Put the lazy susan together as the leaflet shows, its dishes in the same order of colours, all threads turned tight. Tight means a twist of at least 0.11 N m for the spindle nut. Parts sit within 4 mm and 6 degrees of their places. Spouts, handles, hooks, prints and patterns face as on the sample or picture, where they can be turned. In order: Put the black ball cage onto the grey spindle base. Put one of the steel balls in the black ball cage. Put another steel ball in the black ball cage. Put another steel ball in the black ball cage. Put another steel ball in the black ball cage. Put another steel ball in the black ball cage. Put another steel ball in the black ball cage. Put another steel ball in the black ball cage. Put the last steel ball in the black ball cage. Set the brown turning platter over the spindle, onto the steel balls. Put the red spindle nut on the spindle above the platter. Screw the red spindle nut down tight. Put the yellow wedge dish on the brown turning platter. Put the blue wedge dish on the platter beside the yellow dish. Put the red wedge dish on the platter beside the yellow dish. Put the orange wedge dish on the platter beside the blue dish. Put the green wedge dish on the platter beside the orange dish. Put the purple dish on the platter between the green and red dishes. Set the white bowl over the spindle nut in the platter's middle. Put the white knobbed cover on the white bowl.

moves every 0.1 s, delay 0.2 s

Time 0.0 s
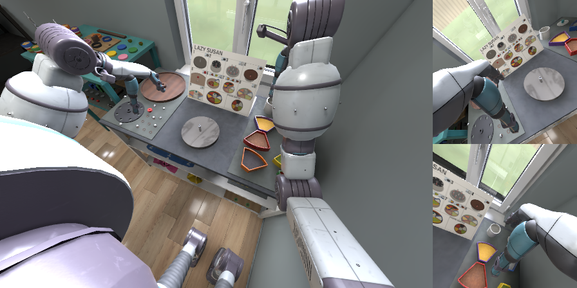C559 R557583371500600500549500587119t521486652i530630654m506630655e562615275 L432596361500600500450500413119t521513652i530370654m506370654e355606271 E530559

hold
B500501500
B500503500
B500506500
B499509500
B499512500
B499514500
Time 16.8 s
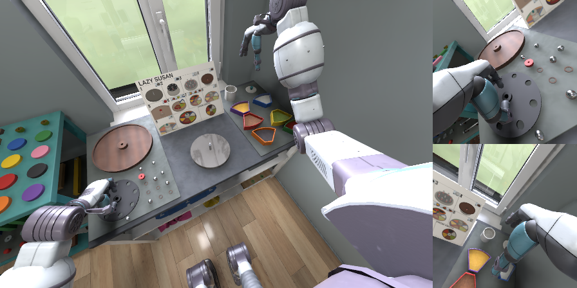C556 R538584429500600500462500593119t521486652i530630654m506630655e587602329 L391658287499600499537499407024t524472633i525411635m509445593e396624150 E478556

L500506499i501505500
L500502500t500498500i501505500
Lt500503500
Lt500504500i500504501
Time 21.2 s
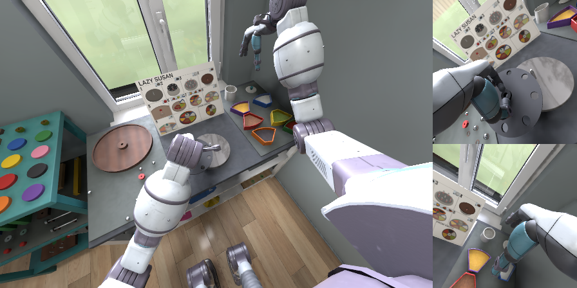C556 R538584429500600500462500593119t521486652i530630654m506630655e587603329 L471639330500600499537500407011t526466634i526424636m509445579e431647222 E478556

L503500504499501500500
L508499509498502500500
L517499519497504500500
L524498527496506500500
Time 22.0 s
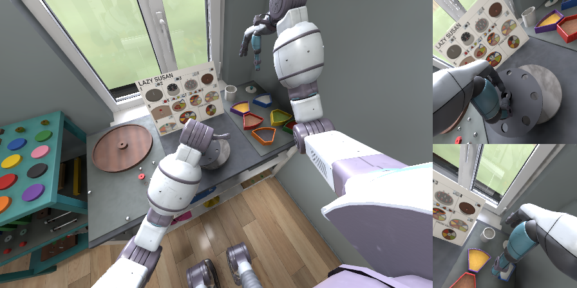C556 R538584429500600500462500593119t521486652i530630654m506630655e587602329 L482639342498600493529493404011t525466634i526424636m509444578e437644235 E478556

L510500511
L506502506
L503504503
L501507501
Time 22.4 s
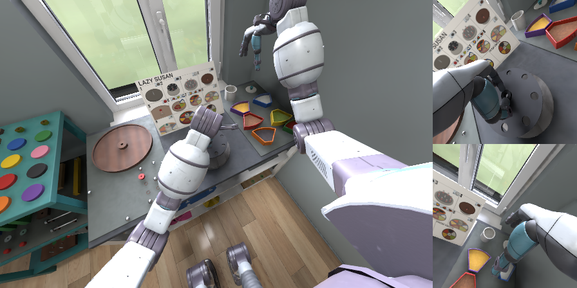C556 R538584429500600500462500593119t521486652i530630654m506630655e587603329 L488639349497599488523489403011t525466634i526424636m509444578e442641247 E478556

L500508500
L500508500
L500507500
L499507499
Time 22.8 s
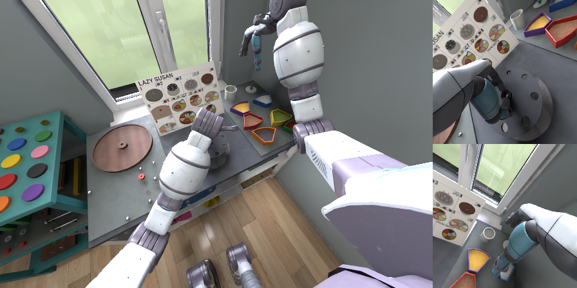C556 R538584429500600500462500593119t521486652i530630654m506630655e587602329 L489642350498599489523489403011t525466634i526424636m509444578e443641246 E478556

L499507500
L500506500
L500504500
hold
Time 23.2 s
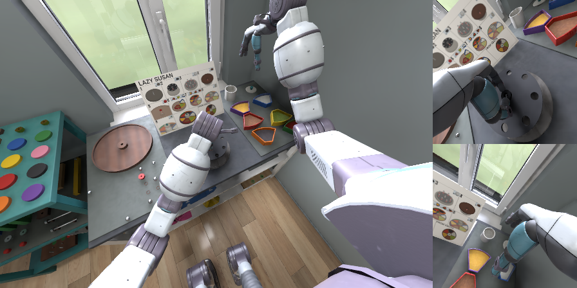C556 R538584429500600500462500593119t521486652i530630654m506630655e587602329 L489645350498599489523490403011t525466634i526424636m509444578e442642244 E478556

hold
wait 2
L500505500
L500511500
L499515500
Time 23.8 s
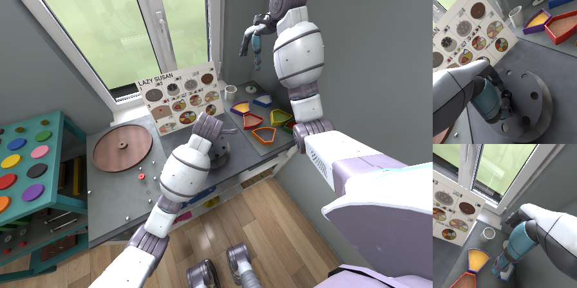C556 R538584429500600500462500593119t521486652i530630654m506630655e587602329 L489646350498599489523490403011t525466634i526424636m509444578e442642243 E478556

L499515500t498491494
L499514499
L500513499
L500510500
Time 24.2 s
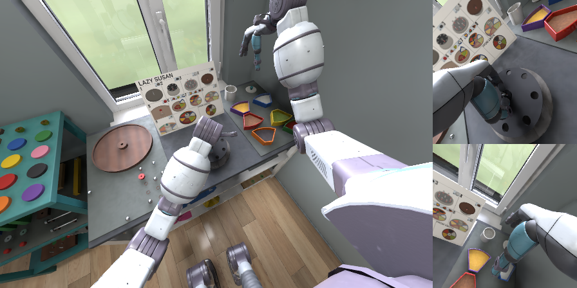C556 R538584429500600500462500593119t521486652i530630654m506630655e587602329 L489651350498599489523489403011t525466634i526424635m509444578e442643241 E478556

L499508500
hold
L500502500
hold
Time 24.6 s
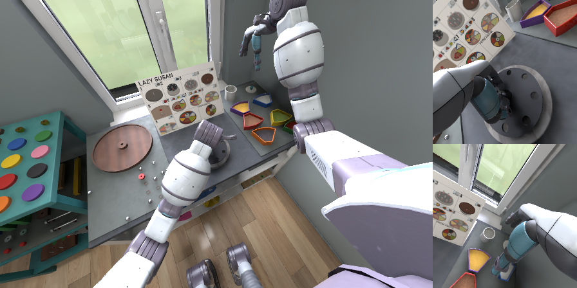C556 R538584429500600500462500593119t521486652i530630654m506630655e587603329 L489655350498599489523489403011t524465634i526424636m509444578e442644239 E478556

hold
L500500500500501500500
L500500500500502500500
L500500500500503500500
L500500500501503500500e492498500
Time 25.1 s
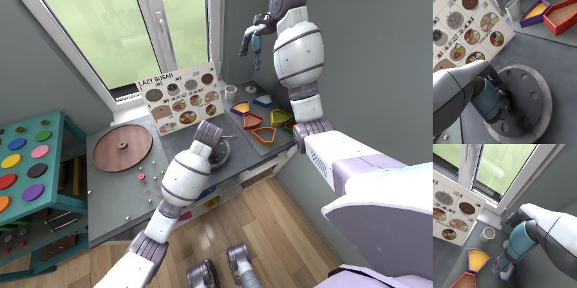C556 R538584429500600500462500593119t521486652i530630654m506630655e587603329 L489655350497599488523489403011t524465634i526424636m509444578e442644239 E478556

Le493499500
L499500500500501500500
hold
hold
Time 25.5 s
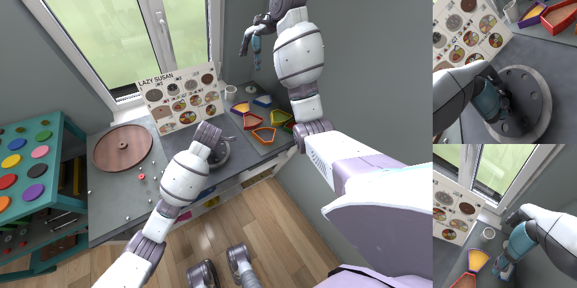C556 R538584429500600500462500593119t521486652i530630654m506630655e587602329 L489655350497599489520490402011t524465634i526424636m509444578e440643239 E478556

Lt498493496i502512494
Lt500498499i501504499
L500499500t500501500i500499500
L499497500
L500492500t500502500
L500486500i500498500
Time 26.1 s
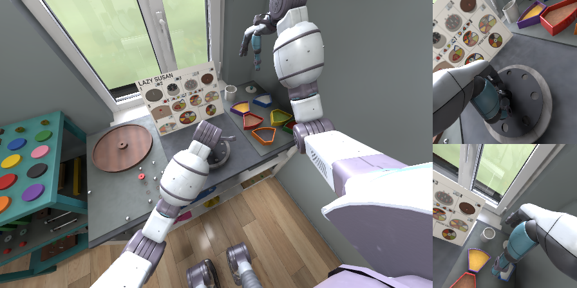C556 R538584429500600500462500593119t521486652i530630654m506630655e587602329 L489655350497599489519490402012t524466634i527424636m509444578e440643240 E478556

L501475501t500504500i499493500m500501506
L500467501t500499500i499497500m500503509
L498467500500499499500t500497499m500501510
L492474498501498499500t500495499m500500509
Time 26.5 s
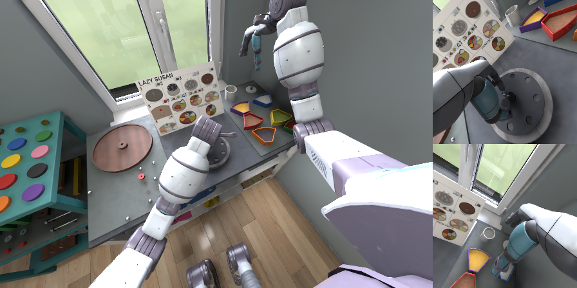C556 R538584429500600500462500593119t521486652i530630654m506630655e587603329 L489647350497599489519490402016t524469634i526420636m509445581e440642242 E478556

L479484493502497500500e481497499
L465493489502496500500t500498500m500500504e456494493
L453500486502496500500e436490488
L447505485502496499500e440492479
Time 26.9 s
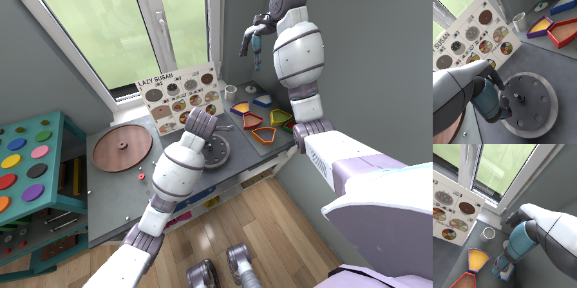C556 R538584429500600500462500593119t521486652i530630654m506630655e586603329 L483638348498600491522492403011t524464633i526420636m509446591e438641245 E478556

L446508484501497499500e454496470
L448509484501498499500e464498465
L448509485501498500500e467497464
L447511484501497500500e468496463
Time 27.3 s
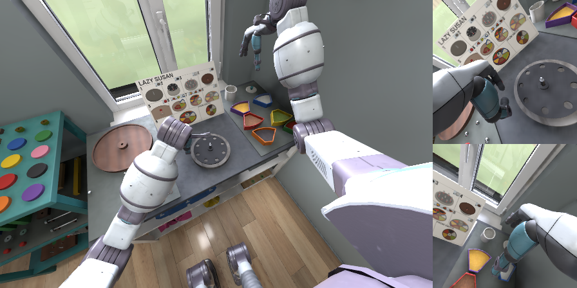C556 R538584429500600500462500593119t521486652i530630654m506630655e587603329 L462640342499600494527494404010t524464633i526420636m509446593e416638236 E478556

L447512484501497500500
L447512485501498500500
L448512485501498500500e482497461
L450513485502497500500
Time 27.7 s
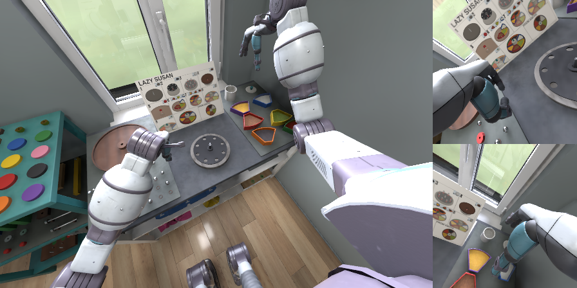C556 R538584429500600500462500593119t521486652i530630654m506630655e587603329 L440645335500600496530496405010t524464633i526420636m509446593e402637221 E478556

L458514486502496500500
L467511490502497501500
L479509494502497501500
L488507496
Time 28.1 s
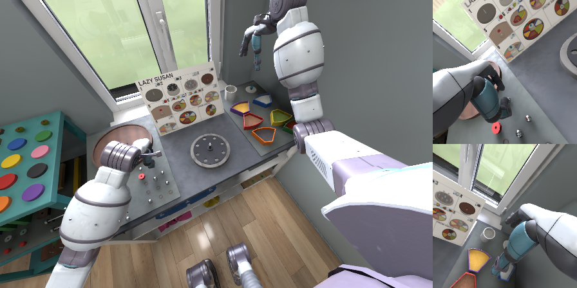C556 R538584429500600500462500593119t521486652i530630654m506630655e587603329 L421650330500600498534498406010t524464633i526420636m509446593e395635205 E478556

L495505498501498500500
hold
L500501500
hold
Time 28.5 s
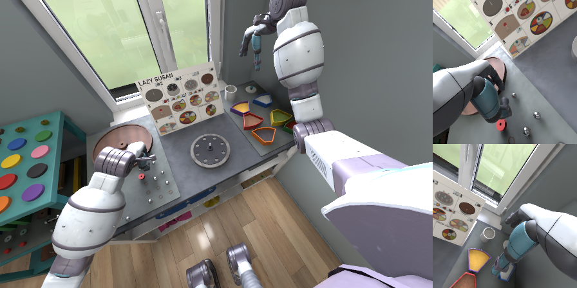C556 R538584429500600500462500593119t521486652i530630654m506630655e587603329 L416652328500600500537500407010t524464633i526420636m509446593e393634199 E478556

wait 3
L503505502
L507511504
L509518505
L508521505i500502500
